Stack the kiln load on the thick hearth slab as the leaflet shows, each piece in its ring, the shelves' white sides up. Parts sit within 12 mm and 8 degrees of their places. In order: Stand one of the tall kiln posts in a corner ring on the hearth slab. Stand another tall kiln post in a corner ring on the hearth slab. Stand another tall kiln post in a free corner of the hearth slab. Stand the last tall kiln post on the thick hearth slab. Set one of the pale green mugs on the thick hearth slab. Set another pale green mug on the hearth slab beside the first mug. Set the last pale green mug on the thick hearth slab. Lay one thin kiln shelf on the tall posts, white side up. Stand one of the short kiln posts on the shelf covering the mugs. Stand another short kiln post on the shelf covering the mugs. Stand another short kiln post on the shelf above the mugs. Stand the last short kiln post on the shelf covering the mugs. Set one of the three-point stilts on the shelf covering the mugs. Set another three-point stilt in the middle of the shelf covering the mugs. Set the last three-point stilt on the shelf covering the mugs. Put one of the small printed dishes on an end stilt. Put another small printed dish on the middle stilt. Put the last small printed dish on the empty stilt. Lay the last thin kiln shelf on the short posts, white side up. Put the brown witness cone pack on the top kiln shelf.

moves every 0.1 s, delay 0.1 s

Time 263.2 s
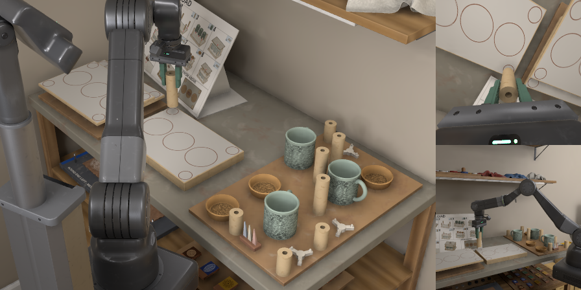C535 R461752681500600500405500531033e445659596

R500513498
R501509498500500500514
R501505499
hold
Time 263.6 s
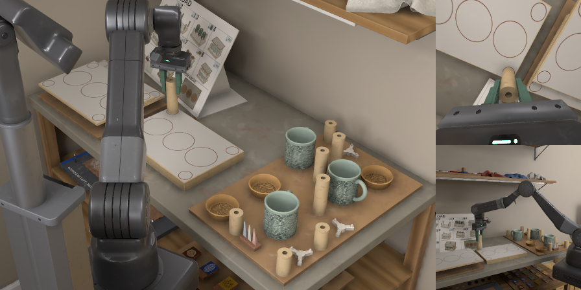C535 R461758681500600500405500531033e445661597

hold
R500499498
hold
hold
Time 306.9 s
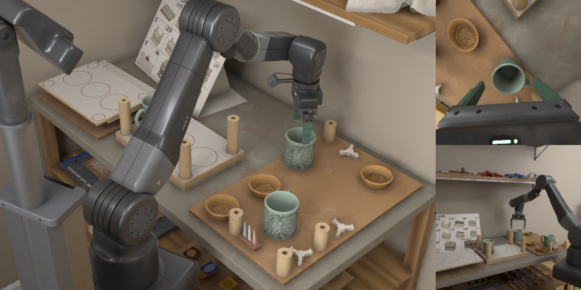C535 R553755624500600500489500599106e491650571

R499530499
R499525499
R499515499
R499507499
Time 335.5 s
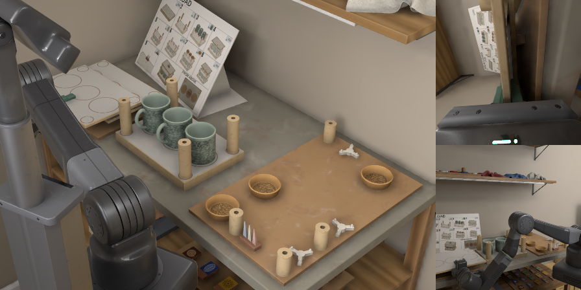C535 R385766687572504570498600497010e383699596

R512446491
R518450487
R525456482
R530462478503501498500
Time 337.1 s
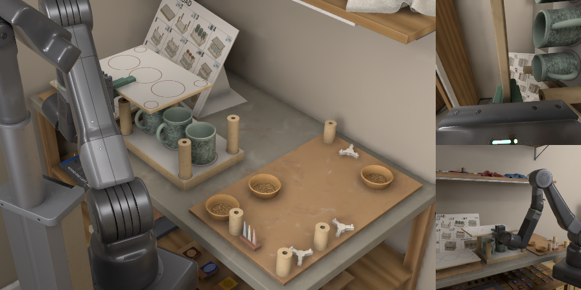C535 R440731649573502568499600499010e417647577

R540509472502502498500
R536513475
R524515482
R513514489502501497500
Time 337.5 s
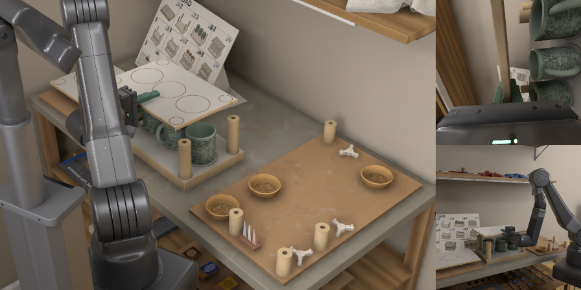C535 R457736637574502568498600499010e426647580

R504507495
R501501498
hold
hold
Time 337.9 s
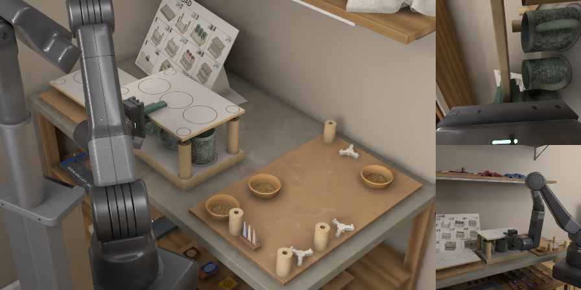C535 R460741635574502567499600499010e427650585

hold
hold
hold
R500495498
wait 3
R502503500504500497500
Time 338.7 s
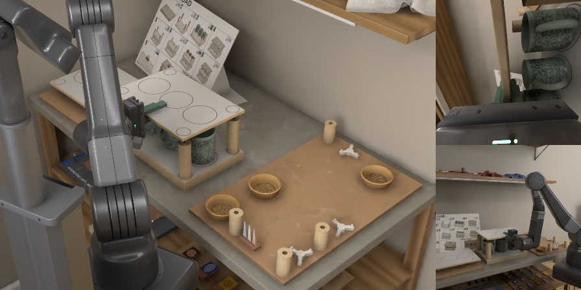C535 R460741634574502567499600499010e427650585

R502509500
R502510500503501497500
R501507499501501498513
R500503498
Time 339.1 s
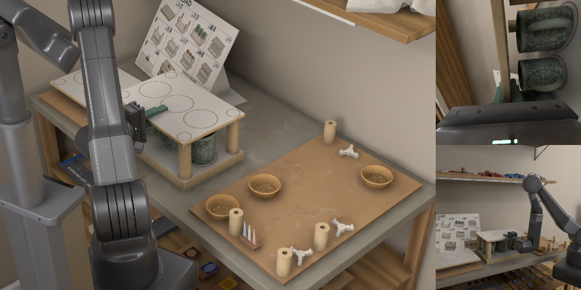C535 R460745635575500567500600501010e426655590

R500499498
hold
hold
hold
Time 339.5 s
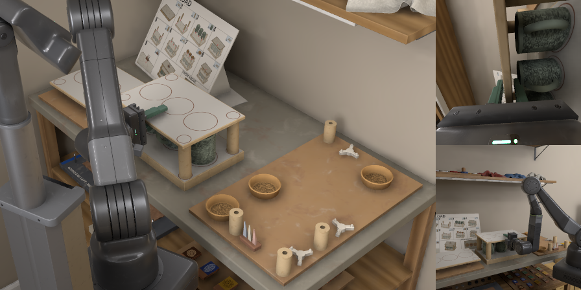C535 R460746635575499566501600501023e425657591

hold
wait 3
R501500499
hold
hold
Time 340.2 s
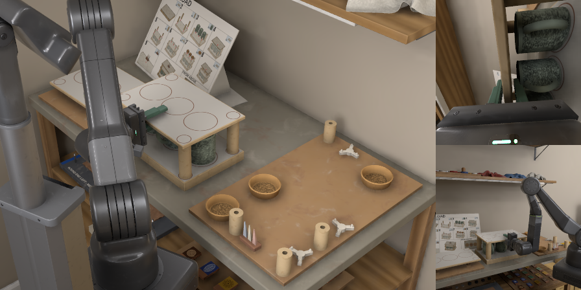C535 R460746635575498566501600501023e425657591

hold
R492499490
R482499481
R470499472
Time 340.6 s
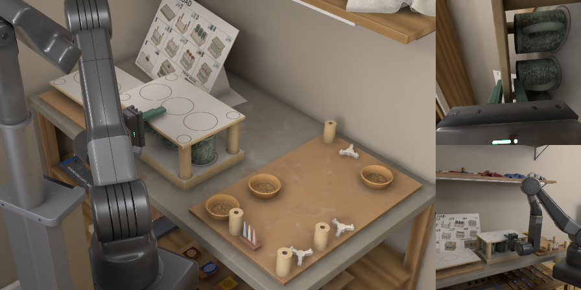C535 R458746632575498567501600501023e424657591

R465499467500500501535
R471495466498500504500
R483489468495500508500
R500479469492500511500
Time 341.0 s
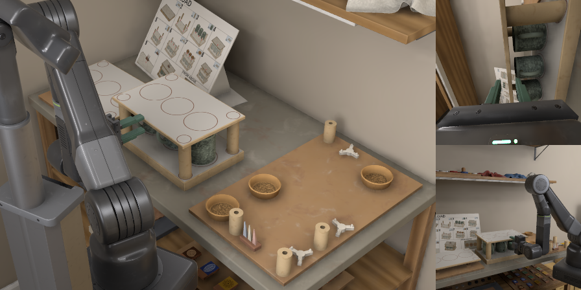C535 R445745619574503567497600499042e406655581

R512470471490501514500
R520468474489501515500
R523469477489500515500
R526473477489500515500
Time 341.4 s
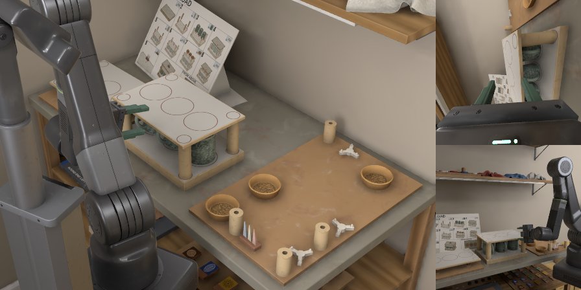C535 R450733607571528564477596484058e419632554

R529478475488501515500
R532486472488501515500
R533494471489501515500
R533502470489502515500
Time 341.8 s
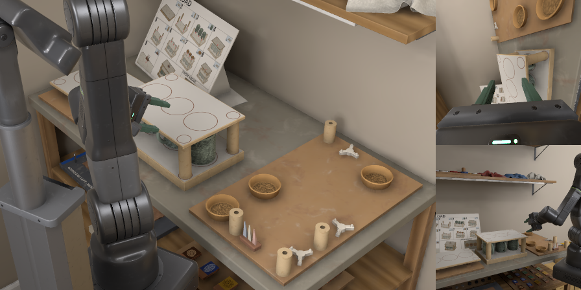C535 R463725596562554556456584468058e444620518

R533508470488502515500
R532514471488501515500
R530517471488501515500
R530520472488502515500
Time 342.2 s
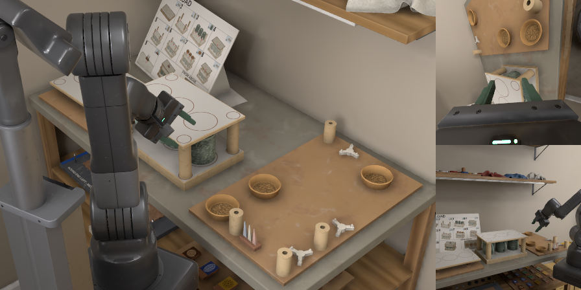C535 R478730583548576544438565456058e448622494

R530523472487502514500
R529525472487502514500
R529526472487502514500
R529527471486502515500
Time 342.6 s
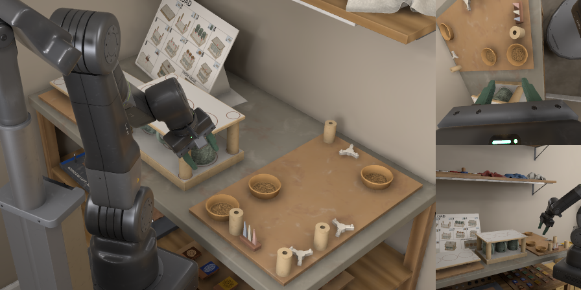C535 R490739570530591529425541448058e442622495

R529528470486502515500
R529530470486502514500
R527531471486502514500
R520528478489501511500
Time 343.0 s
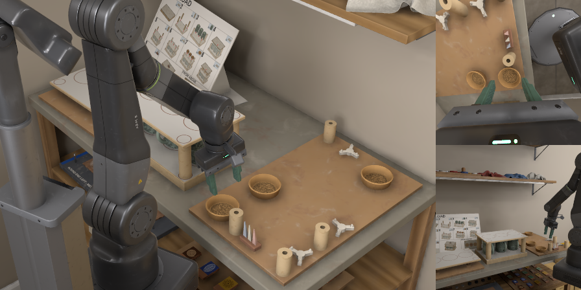C535 R503751558510599510418514445058e449620516

R513523485492501508500
R505513492495501504500
R501504497497500501500
hold
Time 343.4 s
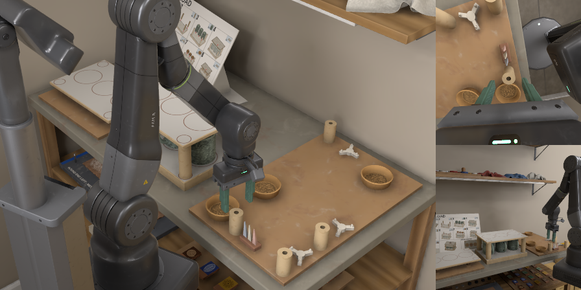C535 R508759553500600501416501446058e463623529

hold
hold
hold
R499501500
R498501501
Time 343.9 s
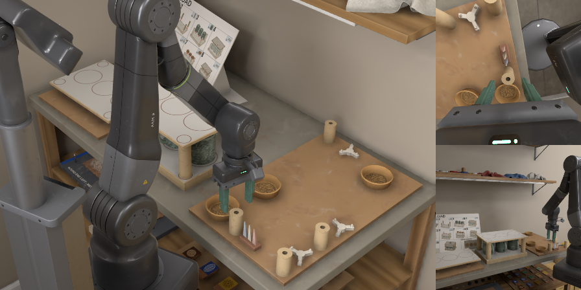C535 R508759553500600500416500445058e463623530

hold
hold
hold
R500509500
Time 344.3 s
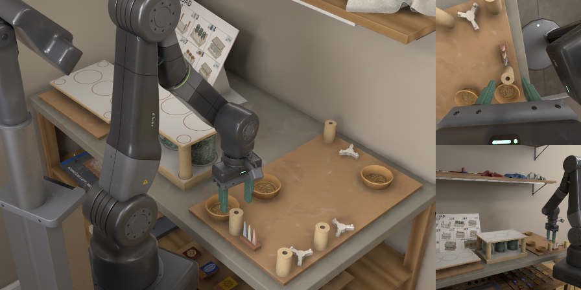C535 R508759553500600500416500445058e463623530

R500520500
R500528501
R499530501
R499525500
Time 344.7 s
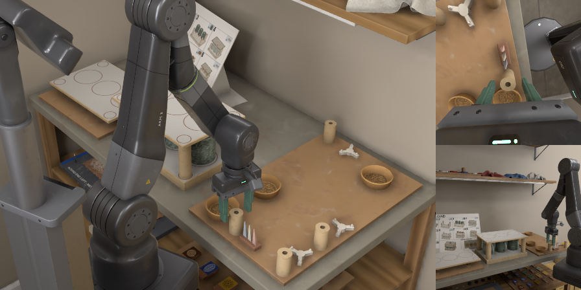C535 R508767553500600500416500445058e469626537

R499516499
R500507499
hold
hold
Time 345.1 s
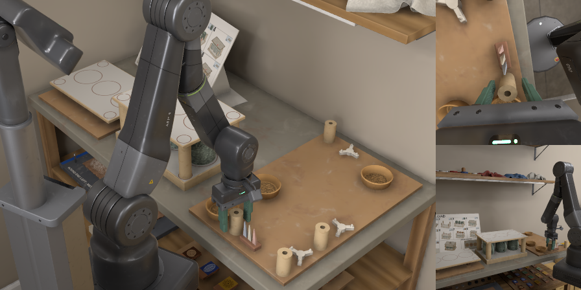C535 R508775553500600500416500445058e476629544

R499499500500500500460
R499499500500500500460
R500500500501500500460
R500500500
R499499500500500500500
